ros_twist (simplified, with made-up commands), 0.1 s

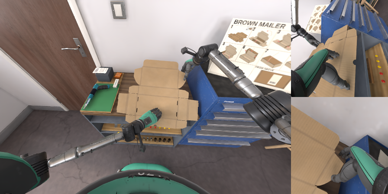R 673 -227 940, -12 15 -98, 99 -8 -14, 74, tips 15 3 125, 21 92 126, 4 92 125, -12 93 122, -28 94 108. L 415 -20 781, 60 -8 -80, -36 87 -35, 96, tips 16 13 123, 21 -105 124, 4 -108 125, -13 -107 121, -28 -104 102. Base. Head 3 45. Camera 110 5 1350, 65 4 -76, 5 -100 0

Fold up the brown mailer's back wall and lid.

right_twist: {linear: {x: -0.073, y: 0.000, z: 0.010}, angular: {x: 0.00, y: 0.00, z: 0.00}}
right_gripper: {position: 0.075}
right_thumb: {thumb_x: 0.000, thumb_y: 0.000, thumb_z: 0.000}
right_index: {index_x: 0.000, index_y: 0.000, index_z: 0.000}
right_middle: {middle_x: 0.000, middle_y: 0.000, middle_z: 0.000}
right_ring: {ring_x: 0.000, ring_y: 0.000, ring_z: 0.000}
right_little: {little_x: 0.000, little_y: 0.000, little_z: 0.000}
left_twist: {linear: {x: 0.000, y: 0.000, z: 0.000}, angular: {x: 0.00, y: 0.00, z: 0.00}}
left_gripper: {position: 0.089}
left_thumb: {thumb_x: 0.000, thumb_y: 0.000, thumb_z: 0.000}
left_index: {index_x: 0.000, index_y: 0.000, index_z: 0.000}
left_middle: {middle_x: 0.000, middle_y: 0.000, middle_z: 0.000}
left_ring: {ring_x: 0.000, ring_y: 0.000, ring_z: 0.000}
left_little: {little_x: 0.000, little_y: 0.000, little_z: 0.000}
cmd_vel: {linear: {x: 0.000, y: 0.000}, angular: {z: 0.00}}
head: {pan: 0.00, tilt: 0.00}
